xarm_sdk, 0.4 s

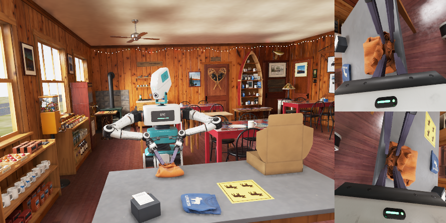R 370 -41 41, 47 45 -75, 85 0 53, 21. L 369 29 41, 47 -46 -76, -85 0 -53, 28. Base. Camera 2017 -200 672, -98 13 -13, 13 99 -4
right.set_servo_cartesian([369.8, -41.0, 41.4, 144.8, -22.8, 105.0])
right.set_gripper_position(138)
left.set_servo_cartesian([369.4, 29.1, 40.8, -145.0, -22.7, -105.2])
left.set_gripper_position(184)
base.move(0.0, 0.0, 0.0)

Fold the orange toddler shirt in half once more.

right.set_servo_cartesian([367.2, -41.7, 41.6, 146.0, -23.1, 104.5])
right.set_gripper_position(184)
left.set_servo_cartesian([366.4, 29.6, 40.9, -146.1, -22.9, -104.8])
left.set_gripper_position(183)
base.move(0.2, 0.0, 0.0)
